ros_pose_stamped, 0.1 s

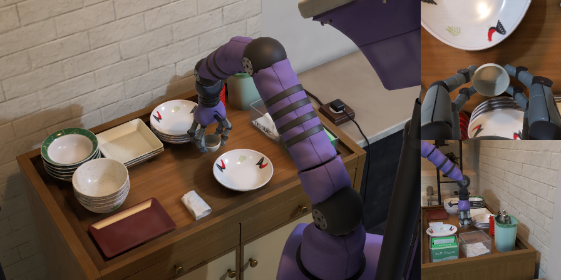R 449 -384 721, 0 0 -100, 71 71 0, 43, tips 19 -29 147, 18 29 146, -18 29 146, -18 -29 146. Camera 54 1100 2065, 19 -73 -66, -97 -24 -2
pose: {position: {x: 0.4492, y: -0.3840, z: 0.7212}, orientation: {x: 0.382, y: 0.924, z: 0.000, w: 0.002}}
gripper: {position: 0.0426}
thumb: {thumb_x: 0.0188, thumb_y: -0.0292, thumb_z: 0.1465}
index: {index_x: 0.0184, index_y: 0.0294, index_z: 0.1462}
middle: {middle_x: -0.0184, middle_y: 0.0292, middle_z: 0.1464}
ring: {ring_x: -0.0184, ring_y: -0.0290, ring_z: 0.1462}

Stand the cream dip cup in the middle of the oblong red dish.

pose: {position: {x: 0.4550, y: -0.3698, z: 0.7613}, orientation: {x: 0.383, y: 0.924, z: 0.000, w: 0.001}}
gripper: {position: 0.0392}
thumb: {thumb_x: 0.0188, thumb_y: -0.0276, thumb_z: 0.1455}
index: {index_x: 0.0184, index_y: 0.0272, index_z: 0.1457}
middle: {middle_x: -0.0184, middle_y: 0.0266, middle_z: 0.1456}
ring: {ring_x: -0.0184, ring_y: -0.0268, ring_z: 0.1457}
